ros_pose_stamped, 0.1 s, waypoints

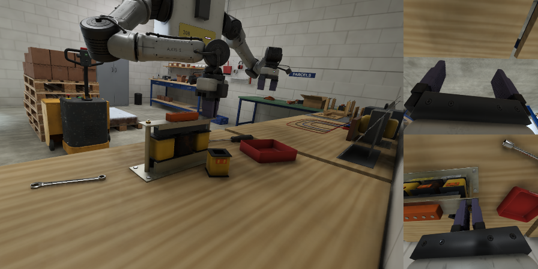R 472 -189 146, 0 0 -100, -26 97 0, 9. L 249 373 228, 0 0 -100, 0 -100 0, 94. Base. Camera 962 -583 252, -77 58 -27, 58 81 10
right_pose: {position: {x: 0.4721, y: -0.1885, z: 0.1456}, orientation: {x: -0.131, y: 0.991, z: 0.000, w: 0.001}}
right_gripper: {position: 0.0090}
left_pose: {position: {x: 0.2494, y: 0.3733, z: 0.2277}, orientation: {x: 1.000, y: 0.000, z: -0.001, w: 0.000}}
left_gripper: {position: 0.0940}
base: {forward: 0.0000, left: 0.0000, turn_left: 0.000}

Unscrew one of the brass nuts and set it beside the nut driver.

right_pose: {position: {x: 0.4725, y: -0.1885, z: 0.1455}, orientation: {x: -0.485, y: 0.875, z: 0.001, w: 0.001}}
right_gripper: {position: 0.0000}
left_pose: {position: {x: 0.2494, y: 0.3734, z: 0.2278}, orientation: {x: 1.000, y: 0.000, z: 0.000, w: 0.000}}
base: {forward: -0.0003, left: -0.0003, turn_left: 0.000}
